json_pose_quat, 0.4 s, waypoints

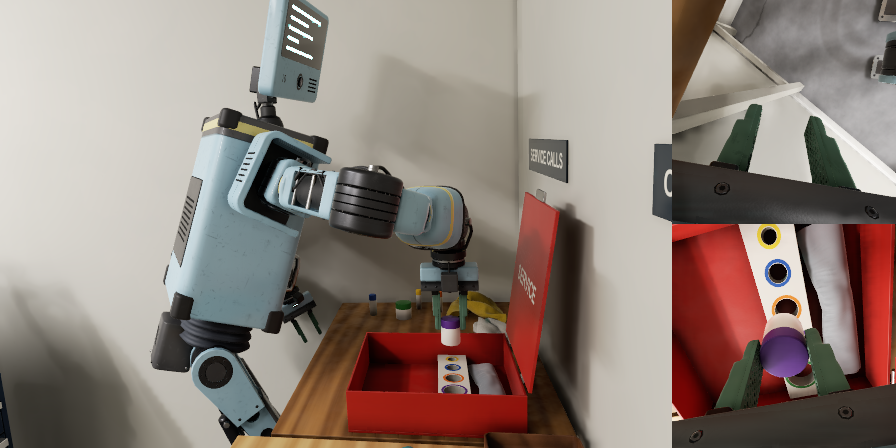R 317 -414 909, 0 1 -100, 85 -52 0, 37. L 202 182 707, 36 -21 -91, -91 13 -39, 39. Base. Camera -239 -1288 1285, 34 93 -16, 93 -36 -6
{"right": {"position": [0.317, -0.414, 0.909], "rotation": [0.001, -0.873, -0.488, -0.004], "gripper": 0.037}, "left": {"position": [0.202, 0.182, 0.707], "rotation": [0.072, -0.627, 0.749, -0.202], "gripper": 0.039}, "base": [0.000, 0.000, 0.000]}

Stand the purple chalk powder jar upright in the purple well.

{"right": {"position": [0.290, -0.460, 0.874], "rotation": [0.003, -0.873, -0.487, -0.004], "gripper": 0.034}, "left": {"rotation": [0.073, -0.627, 0.749, -0.203]}}
